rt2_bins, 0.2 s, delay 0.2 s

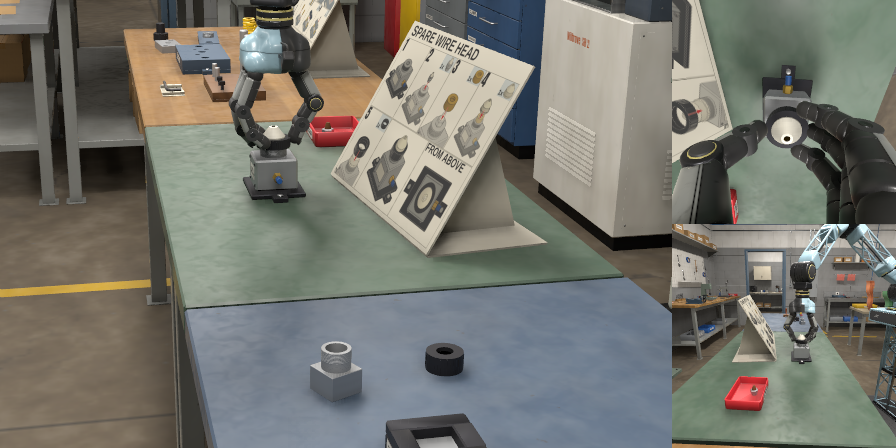R 720 79 978, 0 0 -100, -95 33 0, 48, tips 0 -33 175, 30 24 176, 0 39 178, -30 21 176. Camera -142 -1503 1436, 50 80 -32, 85 -52 1

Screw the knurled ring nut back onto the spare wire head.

0 128 127 128 129 129 54 198 128 128 128 128 128 128 128 128 128 128 128 128
